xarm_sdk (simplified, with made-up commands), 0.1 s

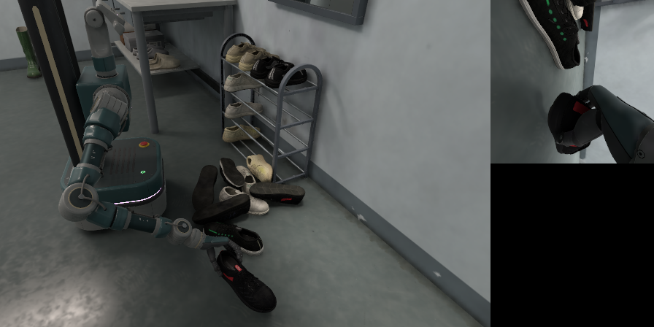R 409 -538 98, 39 -64 -66, 85 52 0, 65, tips 21 5 126, 21 87 128, 3 83 127, -14 79 123, -28 71 109. Base. Camera 274 -1282 1057, 20 80 -57, 97 -22 2
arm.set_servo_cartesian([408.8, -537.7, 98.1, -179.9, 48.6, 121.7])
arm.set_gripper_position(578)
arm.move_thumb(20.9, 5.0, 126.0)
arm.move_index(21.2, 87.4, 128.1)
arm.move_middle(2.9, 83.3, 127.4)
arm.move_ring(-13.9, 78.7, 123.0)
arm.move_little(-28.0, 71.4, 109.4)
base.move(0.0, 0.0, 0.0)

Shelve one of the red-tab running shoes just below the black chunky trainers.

arm.set_servo_cartesian([409.1, -536.6, 107.3, -179.8, 48.9, 121.8])
arm.set_gripper_position(447)
arm.move_thumb(16.4, 46.1, 119.9)
arm.move_index(20.9, 69.6, 128.0)
arm.move_middle(3.5, 73.6, 126.2)
arm.move_ring(-13.1, 70.4, 121.5)
arm.move_little(-26.6, 68.8, 109.2)
base.move(0.0, 0.1, 0.0)
